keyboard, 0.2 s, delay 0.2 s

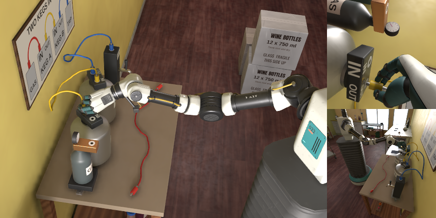R -241 1128 1193, -78 49 39, -46 -3 -89, 13, tips 14 30 124, 23 58 125, 6 60 126, -10 43 56, -22 42 51. Base. Camera 2163, 5 69 73, 100 -7 0

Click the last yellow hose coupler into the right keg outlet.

> x13 thumb 0 -5 2 index 0 2 1 middle 1 1 0
